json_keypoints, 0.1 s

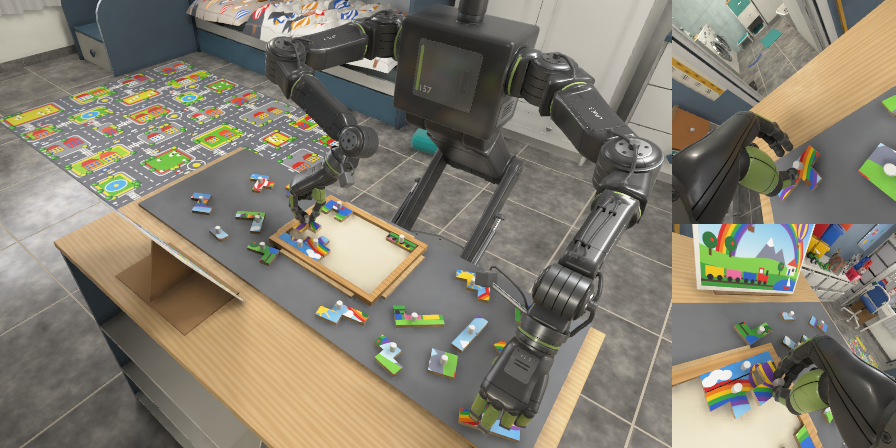R 500 -90 71, 0 -1 -100, 58 -82 1, 4, tips 15 36 124, 23 59 125, 6 53 125, -10 41 63, -21 39 57. L 662 432 62, -1 0 -100, -100 -1 1, 23, tips 15 -28 125, 24 -66 125, 6 -65 125, -10 -40 66, -21 -40 59. Base. Camera 1093 455 732, -60 -47 -65, -63 78 3
{"right": {"points": [499.7, -88.9, 190.9, 492.8, -80.4, 70.8, 506.9, -100.3, 71.1], "thumb": [14.8, 36.4, 124.2], "index": [23.5, 58.7, 125.4], "middle": [5.9, 52.8, 124.9], "ring": [-9.8, 40.9, 63.2], "little": [-21.4, 39.3, 57.1]}, "left": {"points": [662.7, 432.3, 182.3, 640.7, 432.1, 62.4, 683.2, 432.5, 62.1], "thumb": [14.9, -27.9, 124.7], "index": [23.5, -65.5, 125.3], "middle": [6.4, -65.3, 125.0], "ring": [-9.5, -40.5, 65.6], "little": [-21.0, -39.5, 58.9]}, "base": [0.0, 0.0, 0.000]}

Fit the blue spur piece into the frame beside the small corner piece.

{"right": {"points": [499.6, -90.9, 190.5, 493.1, -81.8, 70.5, 505.5, -99.9, 70.4], "thumb": [15.0, 37.7, 123.4], "index": [23.8, 57.4, 125.5], "middle": [5.9, 51.9, 124.3], "ring": [-9.8, 41.1, 63.1], "little": [-20.7, 39.3, 57.9]}, "left": {"points": [661.8, 432.5, 179.3, 640.0, 432.4, 59.5, 682.1, 432.7, 59.2], "thumb": [14.9, -29.4, 124.2], "index": [23.5, -65.6, 125.3], "middle": [6.4, -65.4, 124.9], "little": [-21.6, -39.6, 58.4]}}
